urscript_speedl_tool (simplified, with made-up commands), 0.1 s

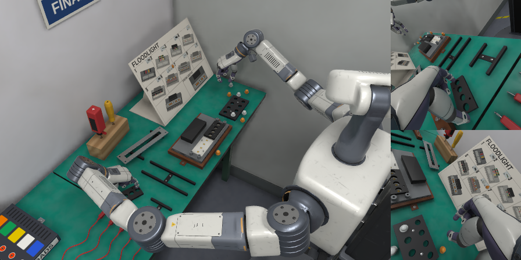R 135 924 1196, 0 100 0, -100 0 -7, 14, tips 15 27 125, 15 67 125, 6 43 74, -10 40 66, -22 39 60. L -252 1032 679, 1 100 1, -83 1 -56, 55, tips 15 1 125, 15 -95 126, 6 -44 74, -10 -40 66, -22 -39 60. Base. Camera 1068, 0 72 69, 100 0 0

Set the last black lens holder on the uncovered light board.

right: speedl(in_tool([0.000, 0.000, 0.000, 0.00, 0.00, 0.00]), a=5)
right: rq_move(220)
right: set_thumb([0.000, 0.000, 0.000])
right: set_index([0.000, 0.000, 0.000])
right: set_middle([0.000, 0.000, 0.000])
right: set_ring([0.000, 0.000, 0.000])
right: set_little([0.000, 0.000, 0.000])
left: speedl(in_tool([-0.005, 0.001, 0.060, 0.00, 0.00, 0.00]), a=5)
left: rq_move(109)
left: set_thumb([0.000, 0.000, 0.000])
left: set_index([0.000, 0.000, 0.000])
left: set_middle([0.000, 0.000, 0.000])
left: set_ring([0.000, 0.000, 0.000])
left: set_little([0.000, 0.000, 0.000])
set_base([0.000, 0.000, 0.00])
